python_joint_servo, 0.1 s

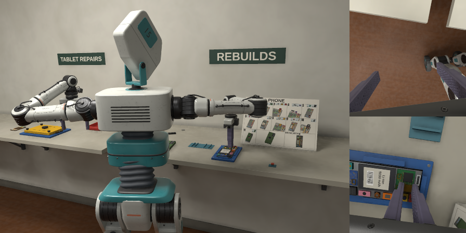R joints 68 84 -74 107 -94 85 -49, 382 -449 34, 1 -1 -100, 95 -30 1, 17. L joints 135 98 -107 130 104 -115 35, 268 411 179, 0 0 -100, 0 -100 0, 128. Torso joints 385. Base. Camera -1264 -326 616, 96 11 -24, 11 -99 -4
right.servo_j([1.195, 1.469, -1.290, 1.876, -1.641, 1.490, -0.857])
right.gripper.move(0.017)
left.servo_j([2.352, 1.712, -1.870, 2.261, 1.810, -1.999, 0.618])
left.gripper.move(0.128)
torso.move(0.385)
base.move(0.000, 0.000, 0.000)

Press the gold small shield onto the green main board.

right.servo_j([1.195, 1.475, -1.287, 1.877, -1.631, 1.492, -0.871])
right.gripper.move(0.033)
left.servo_j([2.354, 1.710, -1.867, 2.260, 1.813, -2.002, 0.619])
